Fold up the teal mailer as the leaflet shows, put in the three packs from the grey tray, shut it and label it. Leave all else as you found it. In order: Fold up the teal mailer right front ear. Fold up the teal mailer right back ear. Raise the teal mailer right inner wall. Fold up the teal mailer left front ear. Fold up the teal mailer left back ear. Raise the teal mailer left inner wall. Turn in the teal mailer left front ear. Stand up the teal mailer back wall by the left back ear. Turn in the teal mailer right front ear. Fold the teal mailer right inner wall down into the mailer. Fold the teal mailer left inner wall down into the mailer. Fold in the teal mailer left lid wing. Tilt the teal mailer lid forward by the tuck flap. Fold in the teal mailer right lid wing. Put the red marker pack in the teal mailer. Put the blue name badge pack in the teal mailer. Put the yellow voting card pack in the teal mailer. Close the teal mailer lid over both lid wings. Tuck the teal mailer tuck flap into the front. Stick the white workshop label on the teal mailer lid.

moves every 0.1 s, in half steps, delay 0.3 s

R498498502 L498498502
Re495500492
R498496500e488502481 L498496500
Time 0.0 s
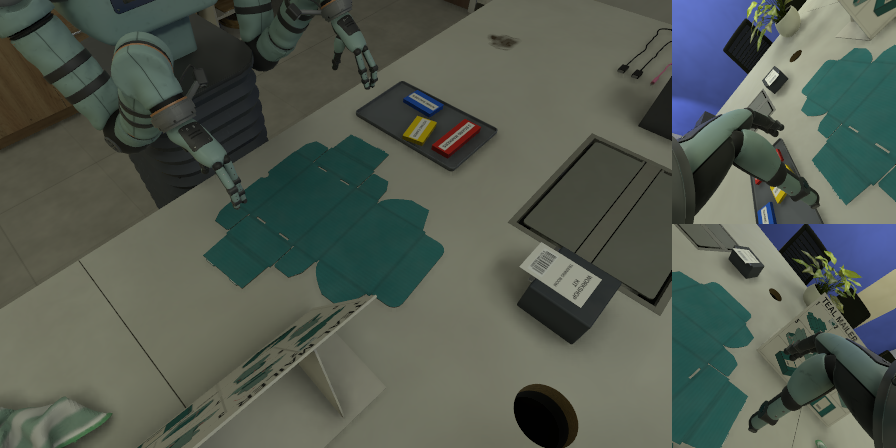C552 R446625375500600500569500428081t513490603i518589604m503590605e390633422 L502628455500600500431500572080t513510603i518411604m503410605e448638500

Re490502483 L498496500
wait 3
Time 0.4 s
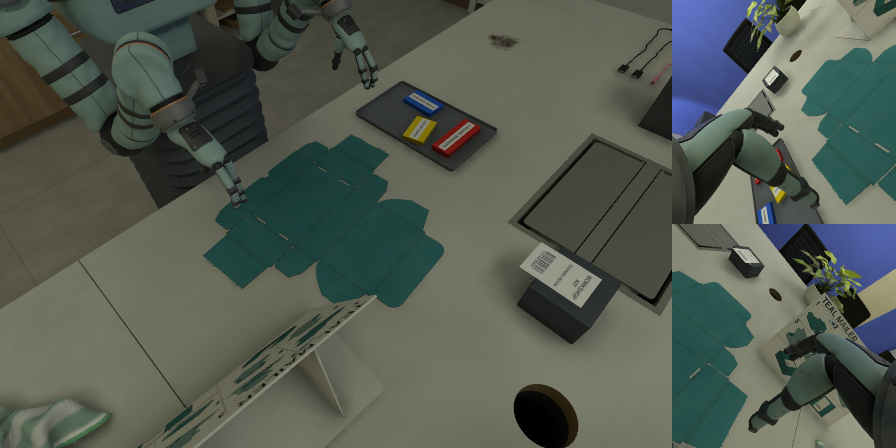C552 R446625375500600500569500428081t513490603i518589604m503590605e388633419 L502628455500600500431500572080t513510603i518411604m503410605e448638499

B494499505
B480497514
B467496523
B462495527
B467495523
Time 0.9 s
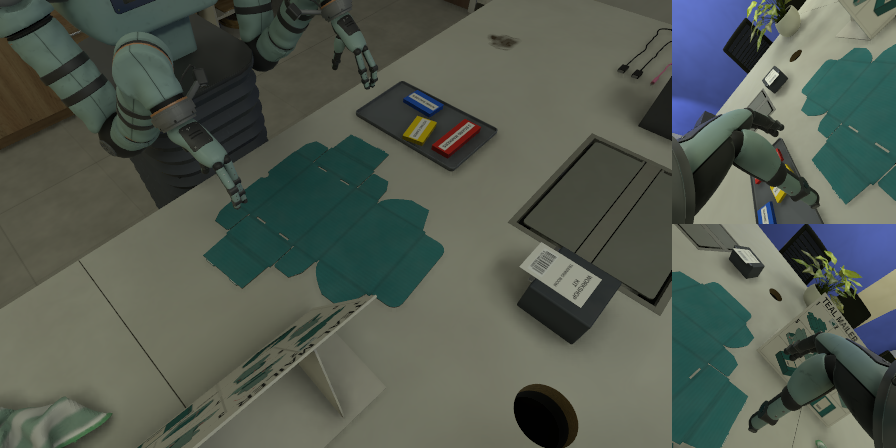C552 R446625376499600500570501429081t513490603i518589604m503590605e386634422 L502628456499600501430499571080t513510603i518411604m503410605e444638503

B481497513
hold
hold
hold
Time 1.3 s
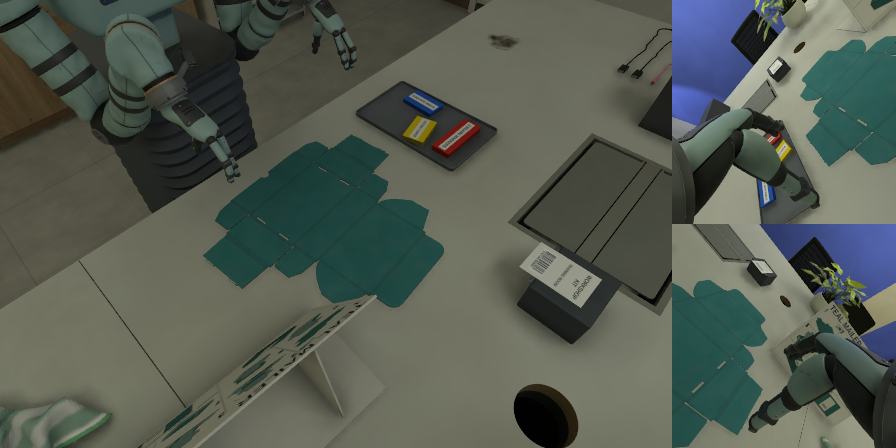C552 R439623391501600499575499434081t513490603i518589604m503590605e379633429 L488627475501600499425501566080t513510603i518411604m503410605e432638514

R498496504
hold
hold
hold
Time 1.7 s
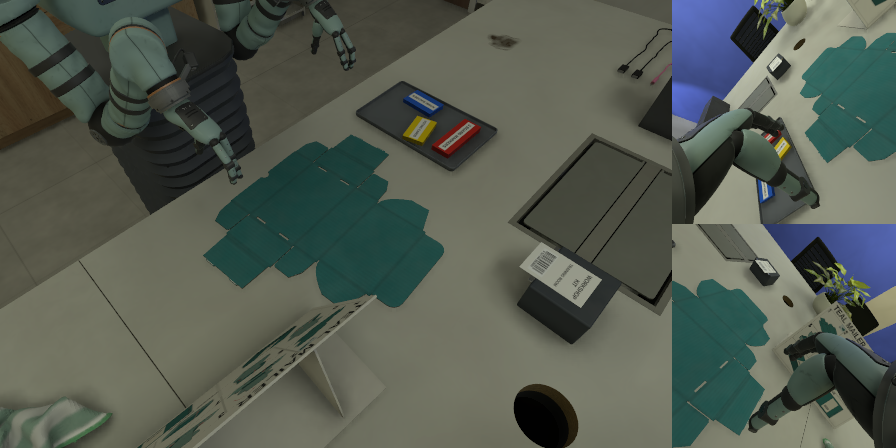C552 R442625388499600501575501434081t513490603i518589604m503590605e380633429 L492629472499600501425499566080t513510603i518411604m503410605e433638513

hold
hold
hold
R496500502e495504488 L496500502e509506511
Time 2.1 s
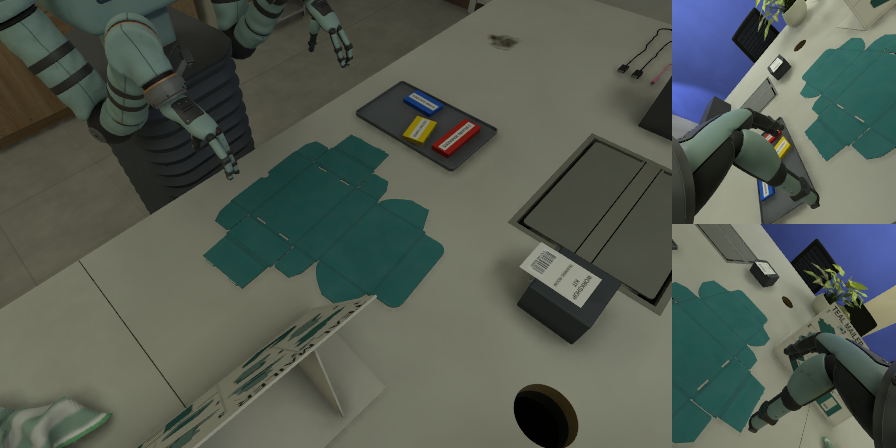C552 R440624390500600500575500434081t513490603i518589604m503590605e380633429 L490628474500600500425500566080t513510603i518411604m503410605e432638514

R496508502e485514471 L496508502e525516530
R498520502e482524459 L498520502e533528537
R500530500e484534455 L500530500e537536537
R500538500e488540457 L500536500e541542537
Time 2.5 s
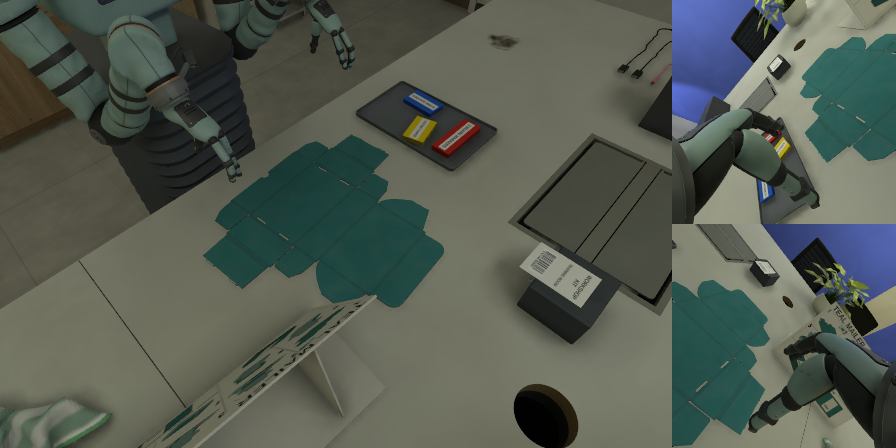C552 R441625389500600500575500434081t513490603i518589604m503590605e378635426 L490629474500600500425500566080t513510603i518411604m503410605e435640517

R500540500e488542457 L502542498500500502500e552542548
R498542500502500500500e486540455 L502550498e548538548
R496540502e486538453 L500556500502500504500e525540528
R496538502e488536453 L500558500505500506500e507544507
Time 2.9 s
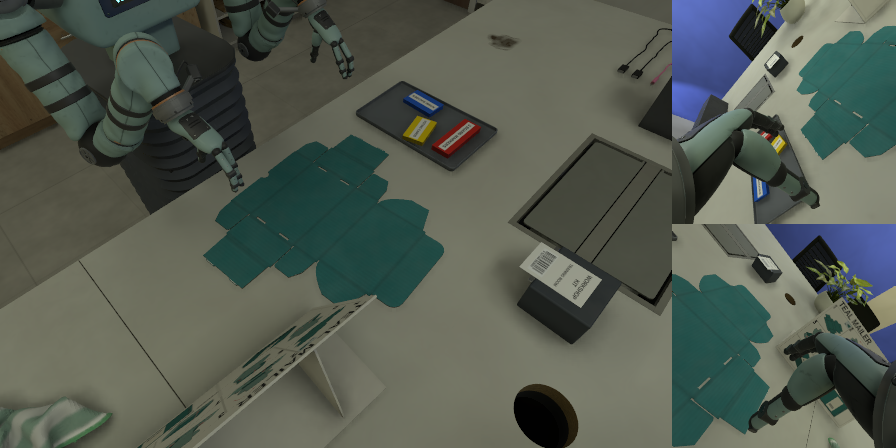C552 R441634389499600500575500434081t513490603i518589604m503590605e374643416 L490637473500600501425499566080t513510603i518411604m503410605e444649527

R498534500e495536462 L500554500e502544498
R498528500e511542483 L500544500502500502500e501546490
R498518502e506528479 L500532500502500502500e501534488
R498506502e498510476 L500518500500500502500e501518494
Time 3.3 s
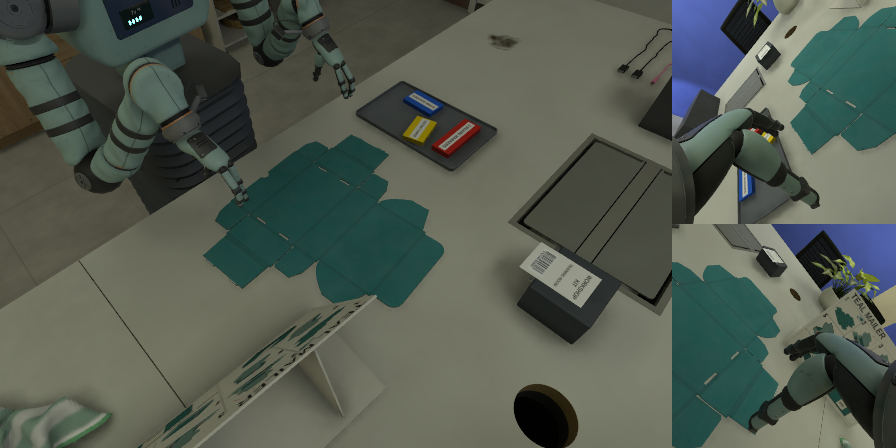C552 R441643389499600500575501434081t513490603i518589604m503590605e371652407 L491650473496600503425495566080t513510603i518411604m503410605e448658531

R498498502498500500500e497498486 Le502502502
R496496502
hold
hold
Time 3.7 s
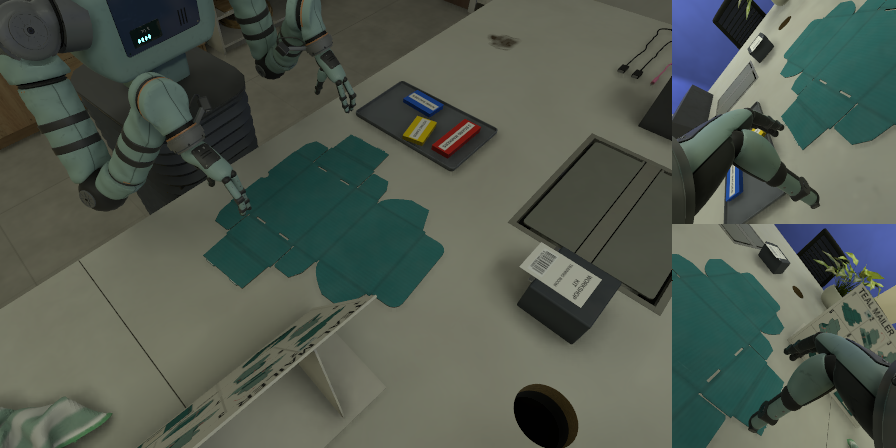C552 R441647389500600500575501434081t513490603i518589604m503590605e372656404 L491656473495600504425494566080t513510603i518411604m503410605e448663529

R500500500
hold
Li499500500m500511500
Li497500500m500533492
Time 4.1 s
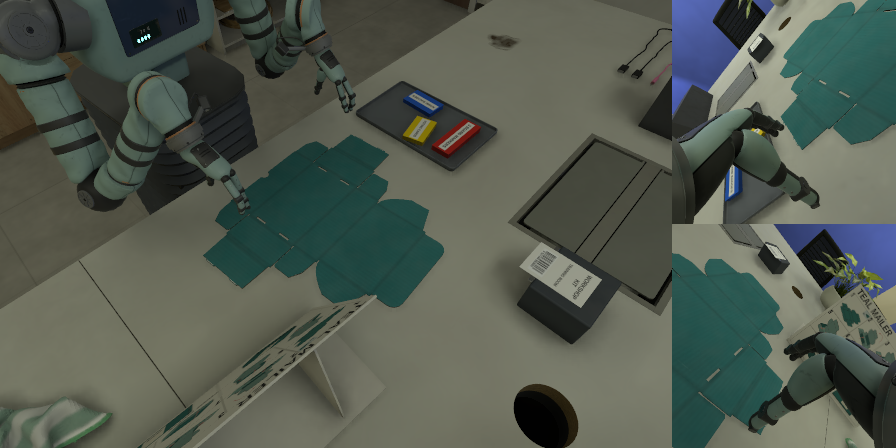C552 R441647389499600500575500434081t513490603i518589604m503590605e372656403 L491656473495600504425494566080t513510603i518411604m503410605e448663530

Li496500500m501548473
Li496500500m502539461
Lm502520466
hold
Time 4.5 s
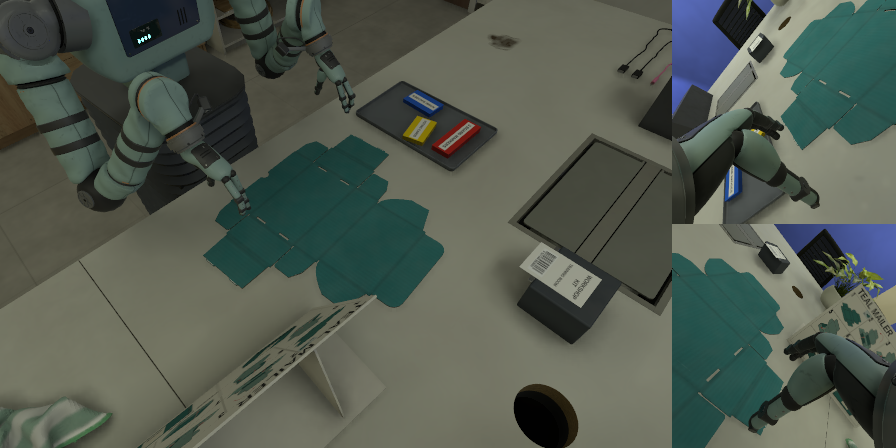C552 R441647389499600500575500434081t513490603i518589604m503590605e372656403 L491656473495600504425494566080t513510603i517411604m503424604e448663530

hold
hold
hold
Ri499500500m500489500
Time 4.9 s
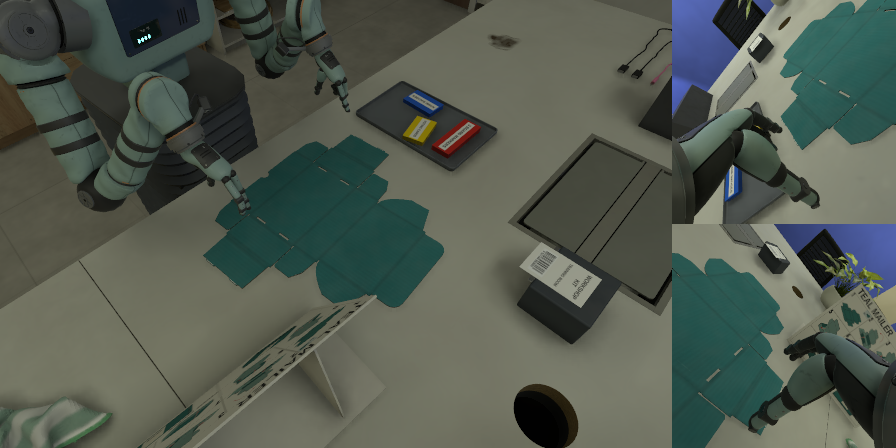C552 R441647389499600500575500434081t513490603i518589604m503590605e372656403 L491656473495600504425494566060t513510603i513412604m505463564e448663530

Ri497500500m500467492
Ri496500500m501452473
Ri496500500m502461461
Rm502480466
hold
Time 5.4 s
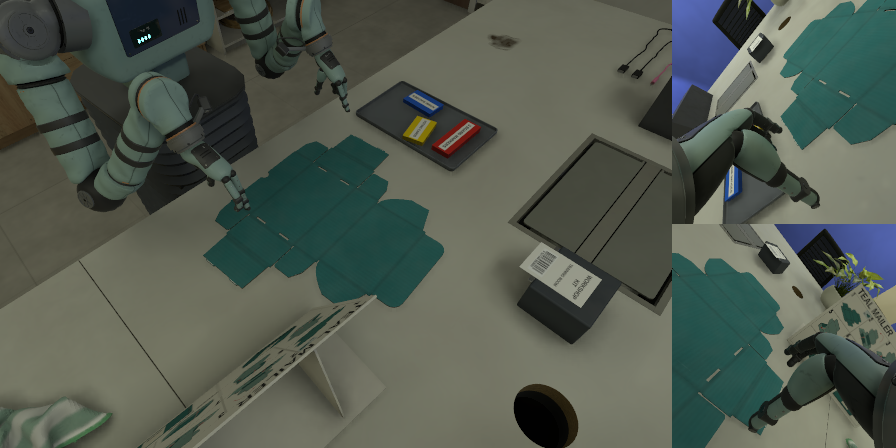C552 R441647389499600500575500434070t513490603i515589604m504557597e372656403 L491656473495600504425494566060t513510603i513412604m505463563e448663530

hold
hold
R498500502500494498500t500504501i500495501 L495500492500508500500t500496501i500505501e513498507
R496502504500488496500t500508500i500490497 L492502481500516498500t500492500i500510497e530494520
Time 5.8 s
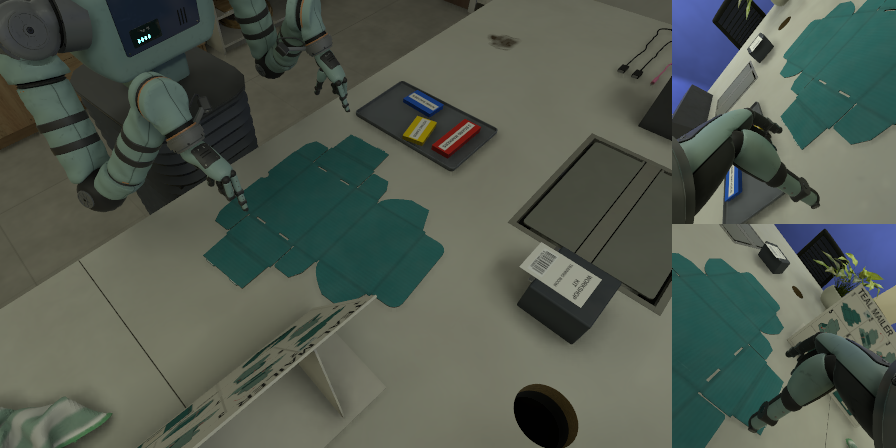C552 R441647389499600500575500434060t513490603i513588604m505537563e372656403 L491656473495600504425494566060t513510603i513412604m505463563e448663530

R492508505502478496500t500511496i500488491 L489506463500530498500t500489496i500512491e544488526
R489512507502466496500t500513490i500491489 L485512447498544498500t500487490i500509489
R487516509501458494500t500512487i500492488 L483514437498552496500t500488487i500509488
R487520511501454492500t500509491i500497494 L480516431496556496500t500491491i500503494
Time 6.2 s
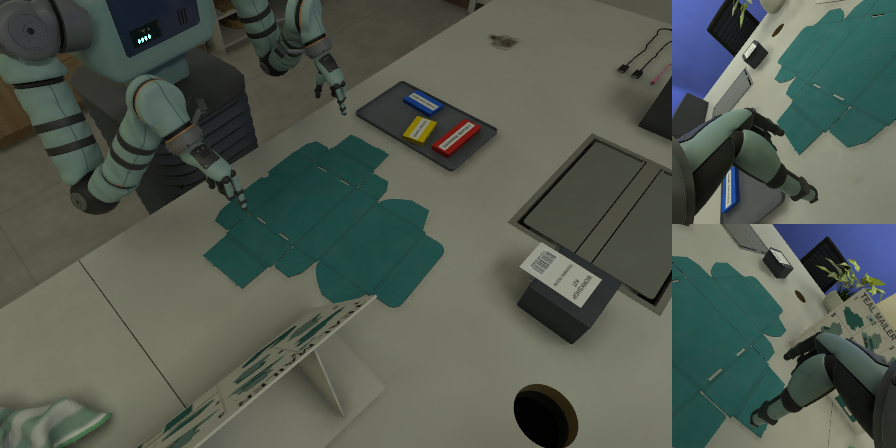C552 R440648390501600500581499441046t513498604i513576603m505537563e367655400 L490658468497600505434494575046t513502604i513424603m505463563e453661533

R487520511501450490500t500504495i500496497 L480516429496558496500t500496495i500503497
R487520511501450490500i500501500 L480516427496560496500i500498500e533492467
R487520511501450492500t500504500i501495499m500500499e458500504 L482516427496560496500t500496500i501505499m500500499e530492457
R487522511501450492500t500501499i500499499 L482516427496560496500t500499499i500501499e530488453
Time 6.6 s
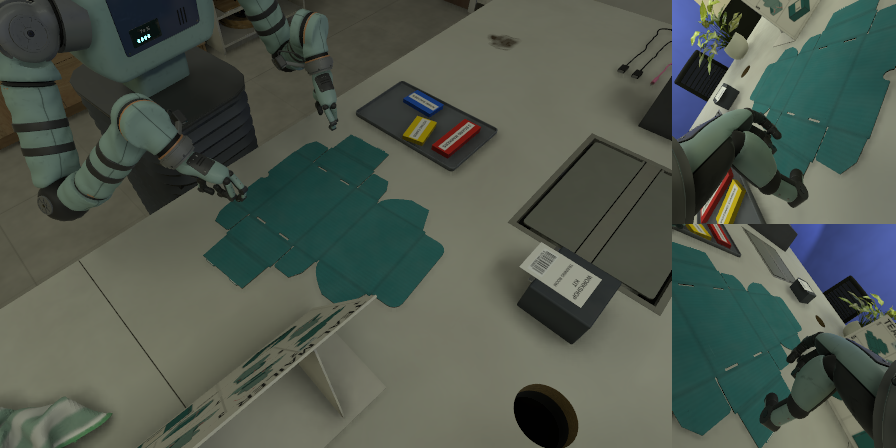C552 R438653392506600502596494473030t513510592i513569592m505537563e353653396 L486662454501600504470497595030t513490592i513431592m505463563e462659531

R487522511501450492500 L482514429496558496500t500494499i500504499e530486449
R487520511501450492500 L480516429496558496500t500501499i500499500e527484443
R487520511501448492500 L480516427496560496500m500500501e525480438
R487520511501450492500m500500501 L482516429496560496500e520478432
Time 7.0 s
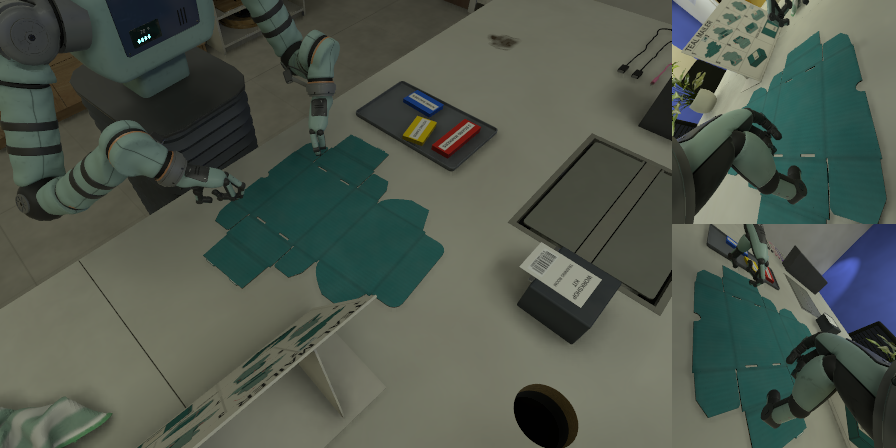C552 R435658394511599506599488510027t513512591i513567591m505537562e345653396 L482666437505600501514498599026t513487591i513433591m505463562e468657521

R487520511501450492500 L482520433496556496500
R489522511499450492500 L483528441496550496500
R491522509499450492500 L489540465498530498500
R491524509501452492500e517496490 L495548488
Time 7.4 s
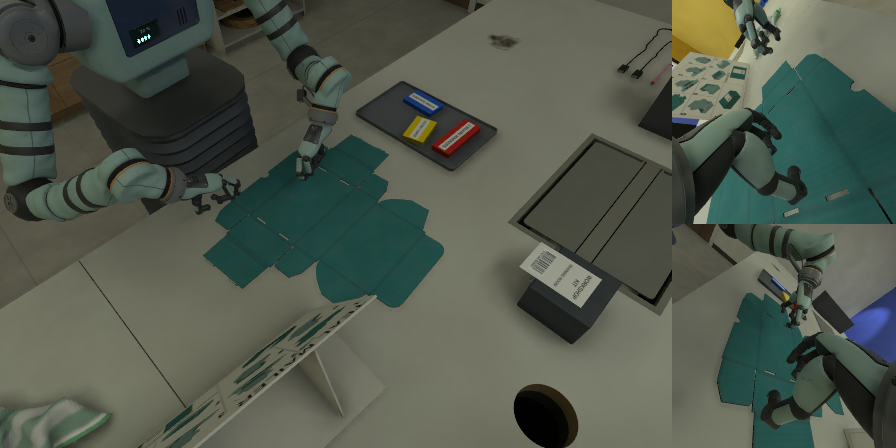C552 R433663397514598512586482547028t513511590i513567591m505537563e342651394 L478671422507600496556499583028t513489590i513433591m505463563e473652507

R493534509499468494500 L498538500e499502506
R495546508500486498500 L500524502e511498509
R497540506 L502518504
R500526502 L502524504i499500501
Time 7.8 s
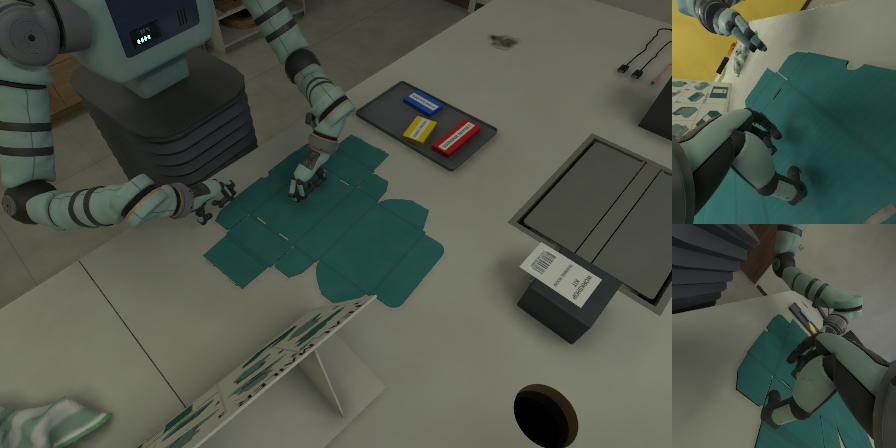C552 R431670398515597517566477572028t513511590i513567591m505537563e344651393 L476680416507600495566500575028t513489590i514433591m505463563e472651503

R502512498
R502502498 L502524502i500500502
Lt501501501
Li500501503
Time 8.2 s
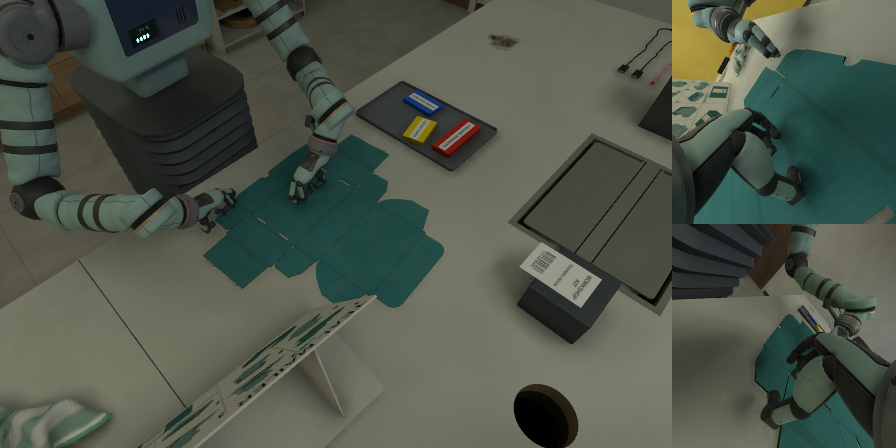C552 R430677399515597518564477573028t513511590i513567591m505537563e345652396 L476681417508600494566500575028t513488590i513432590m505463563e473651503

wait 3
R504496498 Li499500503
hold
Li499500504
hold
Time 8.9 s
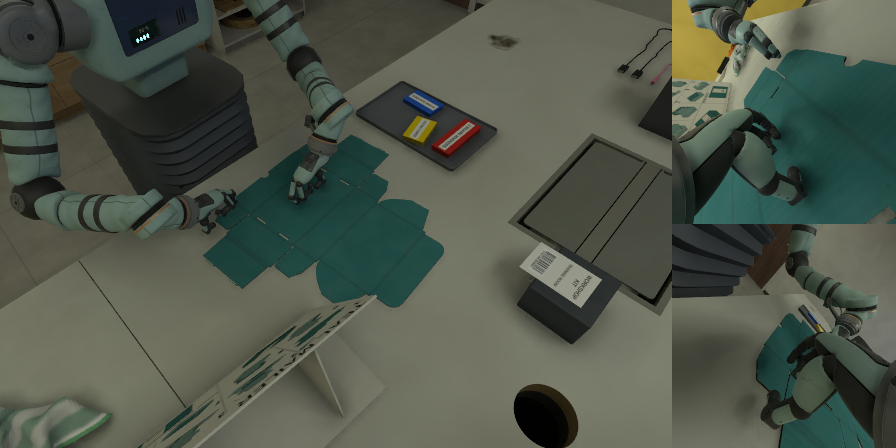C552 R430677399515597517564477573028t513511590i513567591m505537563e345653396 L476681416508600494566500575028t513489591i513433590m505463563e474651503

hold
R504508502496500502500
R506518505494500505500 L502526504502500500500
R506516505 Li499499503
R508510505
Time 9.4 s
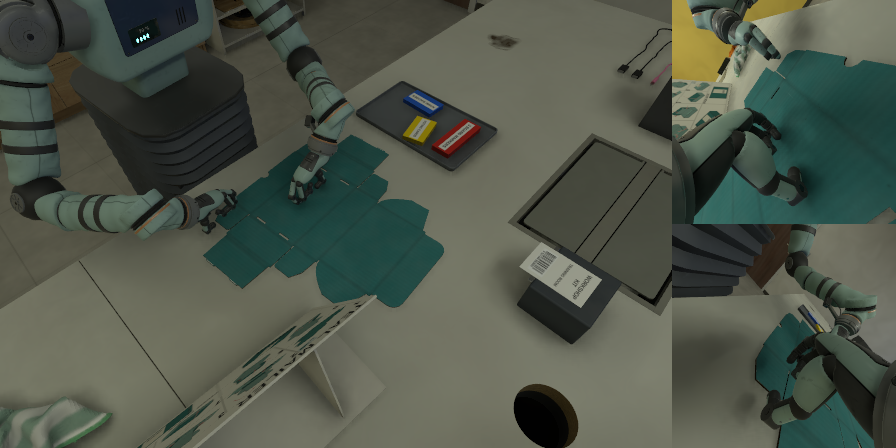C552 R431677399514598516565479573028t513511590i513567591m505537563e345653396 L476680416507600493566500575028t513489591i513434591m505463563e474651503

R513506511 Li499498503
R515502515 Li499498504
R511498511502500498500
R506492505508500495500 Lt501499500
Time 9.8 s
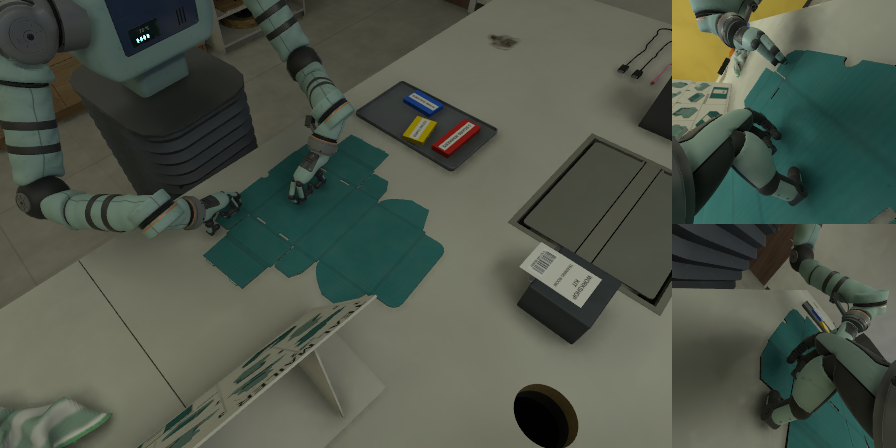C552 R432680400513598515565480573028t513511590i513567591m505537563e346653397 L476680416507600493566500575028t513489591i513433591m505463563e474651503

R506486503511500491500t500503500 Li499497504
R506480505513500489500
R507474507513500489500t499504499 Li499496504
R509472509511500491500t499506498
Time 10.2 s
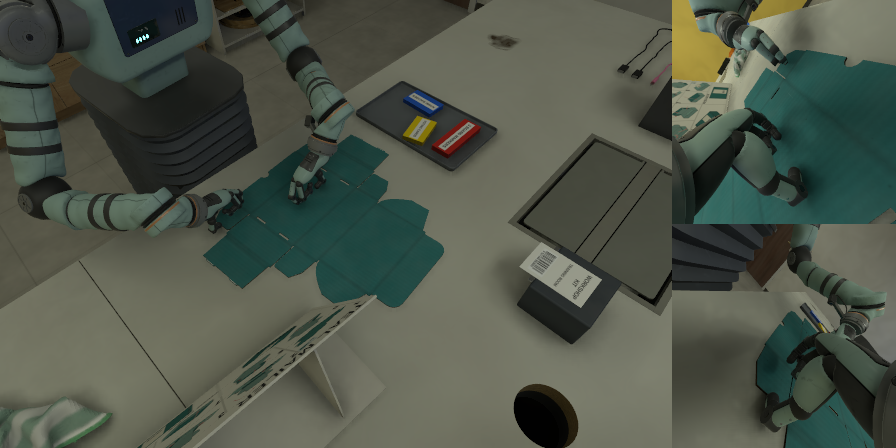C552 R433678402516597518564476573031t514509591i513567591m505537563e347654398 L476680416507600493566500575028t513489591i513434591m505463563e474651503

R511472513508500495500e506502505
R513476513t499507497 Li499495504
R502498500494500505500t498507497 Li499494504
R489522487489500511500t498506498
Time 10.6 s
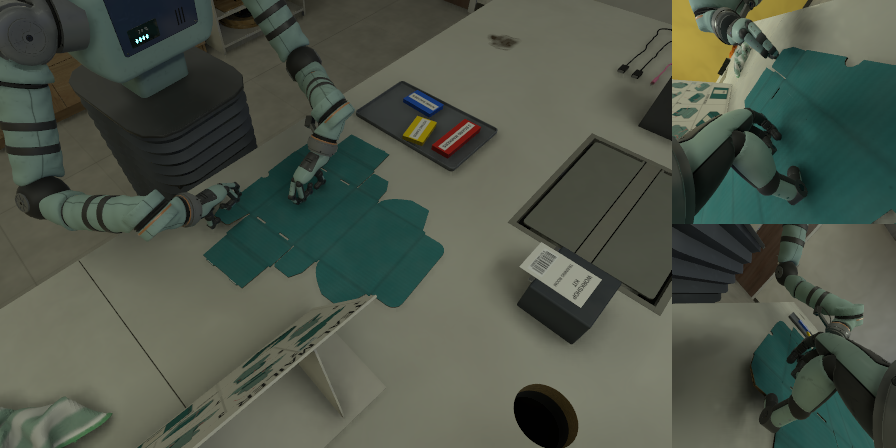C552 R434673402522594525563467570031t514509592i513567591m505537563e346654398 L476680416507600493566501575027t513488591i513435591m505463563e473651503

R491518487493500509500 Li499494504
R495504492t500499500
R500500498t501497501 Lt501502500i499494504
Rt501496501
